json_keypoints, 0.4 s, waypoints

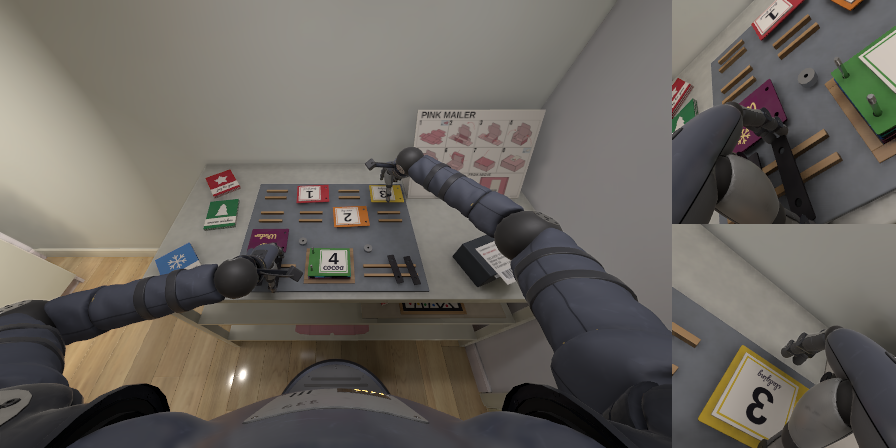R 732 -183 52, 1 0 -100, 100 0 1, 96, tips 15 -9 124, 24 102 125, 6 102 125, -10 40 66, -21 39 60. L 406 168 39, 1 0 -100, -100 -1 -1, 87, tips 15 3 125, 24 -98 125, 6 -98 125, -10 -41 59, -21 -40 54. Base. Head 0 52. Camera 125 0 615, 61 0 -79, 0 -100 0
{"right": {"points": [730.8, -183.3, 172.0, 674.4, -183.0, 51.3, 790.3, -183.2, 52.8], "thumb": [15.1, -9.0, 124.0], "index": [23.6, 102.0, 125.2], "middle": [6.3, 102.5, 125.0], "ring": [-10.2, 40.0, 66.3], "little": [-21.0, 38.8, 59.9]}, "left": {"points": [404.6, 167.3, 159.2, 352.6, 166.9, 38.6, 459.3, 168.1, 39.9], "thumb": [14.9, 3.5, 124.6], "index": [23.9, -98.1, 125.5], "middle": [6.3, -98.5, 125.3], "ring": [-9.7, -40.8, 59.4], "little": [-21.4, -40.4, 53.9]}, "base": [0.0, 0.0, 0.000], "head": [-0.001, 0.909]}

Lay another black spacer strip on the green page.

{"right": {"points": [731.3, -183.2, 171.9, 674.6, -183.1, 51.3, 790.3, -183.5, 52.4], "thumb": [15.2, -8.2, 124.0], "index": [23.5, 101.8, 125.2], "middle": [6.2, 101.9, 124.9], "ring": [-10.3, 40.4, 65.5], "little": [-20.6, 38.7, 60.0]}, "left": {"points": [428.2, 101.9, 208.2, 384.4, 102.0, 87.5, 476.1, 102.0, 89.0], "thumb": [15.0, -3.8, 125.1], "index": [23.7, -95.8, 125.6], "middle": [6.3, -95.9, 125.8], "ring": [-9.8, -40.1, 60.0], "little": [-21.0, -39.9, 54.4]}, "head": [-0.001, 0.907]}
